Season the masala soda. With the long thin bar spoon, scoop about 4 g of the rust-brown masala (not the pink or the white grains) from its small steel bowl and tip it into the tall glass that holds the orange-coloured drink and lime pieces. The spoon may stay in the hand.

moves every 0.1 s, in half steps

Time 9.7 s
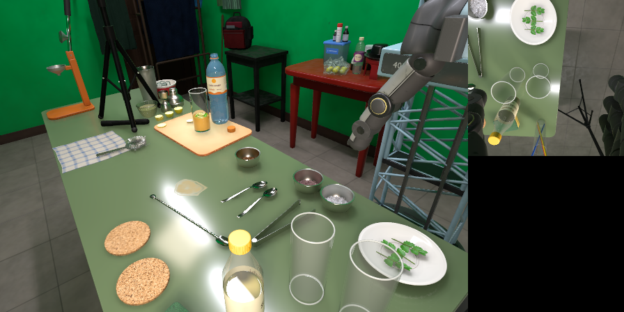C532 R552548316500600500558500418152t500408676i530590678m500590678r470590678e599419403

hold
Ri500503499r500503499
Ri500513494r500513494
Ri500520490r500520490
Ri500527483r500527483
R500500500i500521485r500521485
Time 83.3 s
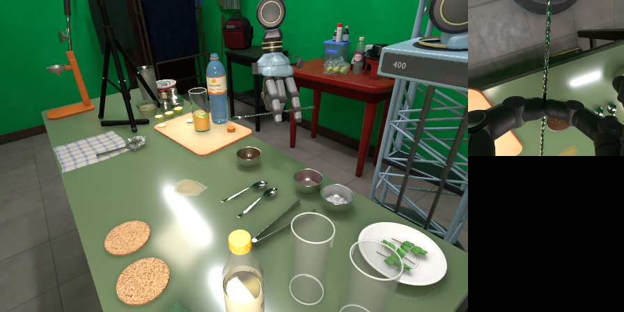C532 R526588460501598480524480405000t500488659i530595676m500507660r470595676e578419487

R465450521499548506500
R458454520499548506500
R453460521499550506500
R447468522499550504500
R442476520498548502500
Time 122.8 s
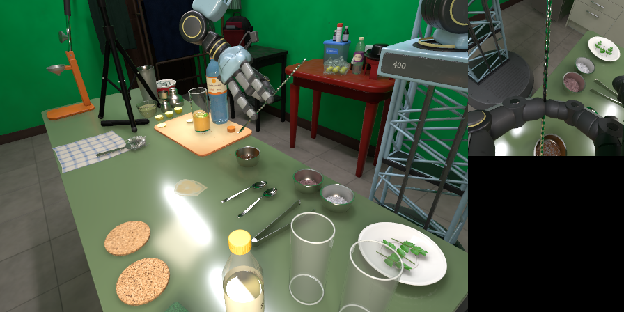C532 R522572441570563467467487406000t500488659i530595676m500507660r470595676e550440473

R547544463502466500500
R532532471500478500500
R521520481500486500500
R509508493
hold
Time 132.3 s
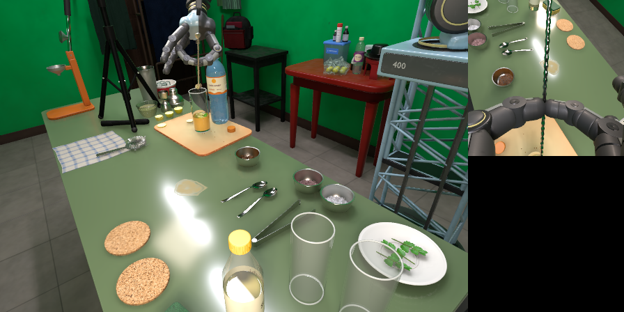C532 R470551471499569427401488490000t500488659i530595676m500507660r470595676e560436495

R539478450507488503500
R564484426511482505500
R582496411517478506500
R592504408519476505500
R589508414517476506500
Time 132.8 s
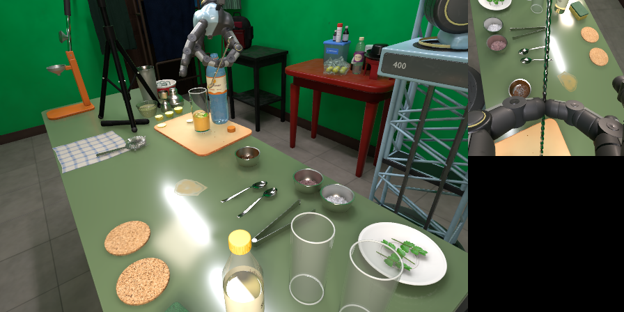C532 R489549451507577437405485471000t500488659i530595676m500507660r470595676e570423482

R568508438513480504500
R543506459510488503500
R519502481506494501500
hold
hold
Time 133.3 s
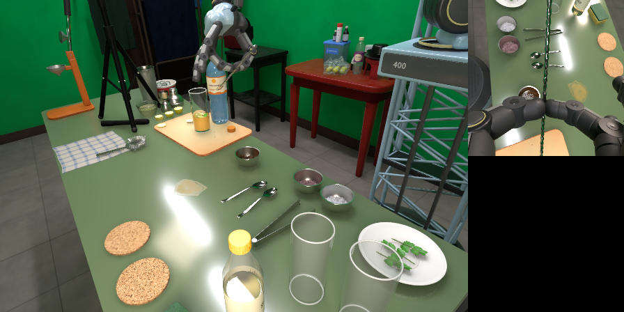C532 R497551443511581442408485463000t500488659i530595676m500507660r470595676e576418476

hold
hold
hold
hold
hold
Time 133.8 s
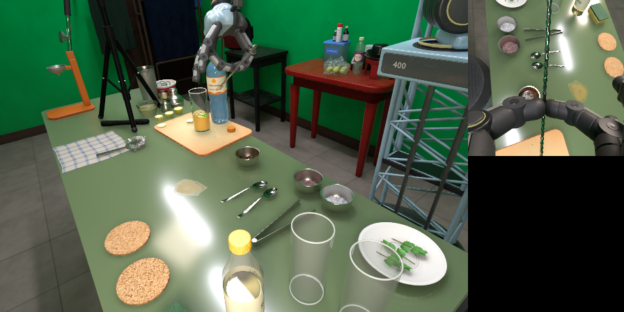C532 R497551443511581442408486463000t500488659i530595676m500507660r470595676e576418476

hold
hold
hold
hold
hold
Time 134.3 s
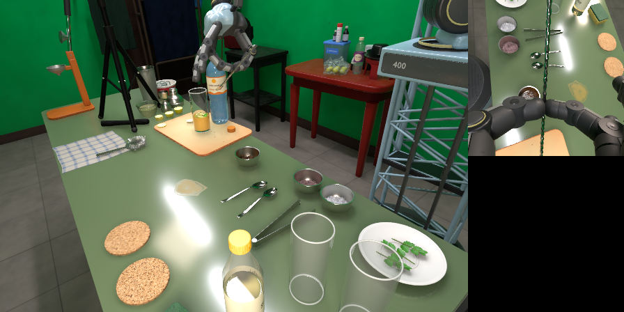C532 R497551443511581442408486463000t500488659i530595676m500507660r470595676e576418476

hold
hold
Rt500509495m500478480
Rt500510494
Rt500509494m500479480
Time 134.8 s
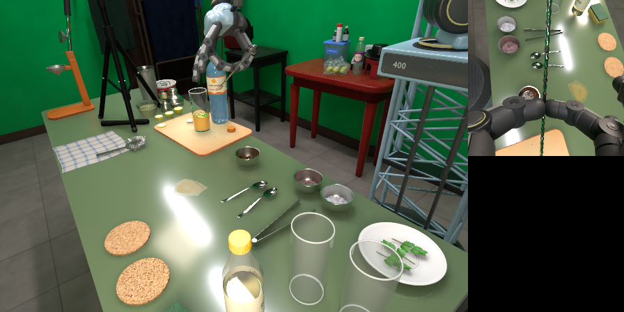C532 R497551443511581442408486463000t500488659i530595676m500507660r470595676e576418476

Rm500479481
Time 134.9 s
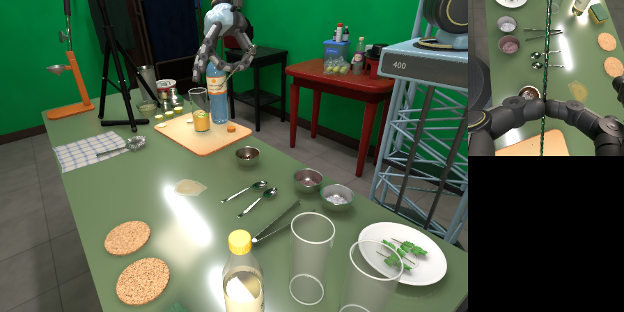C532 R497551443511581442408486463000t500487658i530595676m500507660r470595676e576418476

hold
hold
hold
Rt500509495m500480482
hold
hold
Rt500508495
Rm500481482
hold
hold
Rt500508495
hold
Rm500482483
hold
Rt500508496
hold
Rt500507496
Rm500483484
hold
hold
hold
hold
hold
hold
hold
hold
Rm500484484
hold
Rt500506496
hold
Rt500506497
Rm500484486
hold
hold
hold
hold
hold
hold
hold
hold
hold
hold
hold
Rt500507497
hold
hold
hold
hold
hold
hold
hold
hold
hold
hold
hold
hold
hold
hold
hold
hold
hold
hold
hold
hold
hold
hold
hold
hold
hold
Rt500508497
hold
hold
hold
hold
hold
hold
hold
Rm500483487
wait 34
Rt500508496
Rm500484487
done
